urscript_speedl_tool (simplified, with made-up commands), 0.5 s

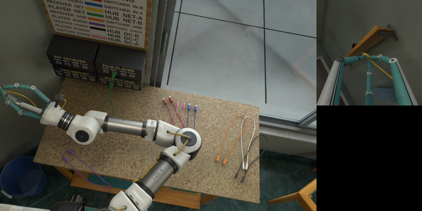R -437 796 424, -90 -28 34, -6 85 53, 8, tips 0 -15 199, 7 4 200, -8 4 200. Base. Camera 1419, 8 89 44, 100 -8 0

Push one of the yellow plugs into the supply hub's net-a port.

speedl(in_tool([0.051, 0.028, -0.072, -0.12, 0.32, -0.58]), a=5)
rq_move(255)
set_thumb([0.000, 0.000, 0.000])
set_index([0.000, 0.000, 0.000])
set_middle([0.000, 0.000, 0.000])
set_base([0.000, 0.000, 0.000])
